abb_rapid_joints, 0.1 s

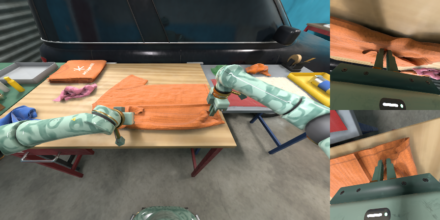R joints 81 41 -69 92 113 -118 -4, 559 -237 818, 0 0 -100, -100 0 0, 10. L joints 74 49 -80 130 60 -103 112, 520 181 829, 64 1 -76, -1 100 1, 10. Torso joints 219. Base. Head 0 49. Camera 198 0 1249, 66 0 -75, 0 -100 0
T_ROB_R: MoveAbsJ [80.6,41.2,-69.1,91.9,112.6,-117.7,-3.5], vmax, fine, tool0;
T_ROB_R: g_MoveTo 9.9;
T_ROB_L: MoveAbsJ [73.6,48.5,-79.8,129.8,59.7,-103.3,112.1], vmax, fine, tool0;
T_ROB_L: g_MoveTo 9.9;
Set_torso [218.9];
Set_base [0.0,0.0,0.0];
Set_head [0.0,48.7];

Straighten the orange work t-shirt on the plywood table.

T_ROB_R: MoveAbsJ [80.5,41.4,-69.1,92.3,112.6,-117.7,-3.4], vmax, fine, tool0;
T_ROB_R: g_MoveTo 9.8;
T_ROB_L: MoveAbsJ [73.7,48.5,-79.7,129.8,59.8,-103.3,112.1], vmax, fine, tool0;
Set_base [0.2,0.0,0.0];
Set_head [0.0,48.6];
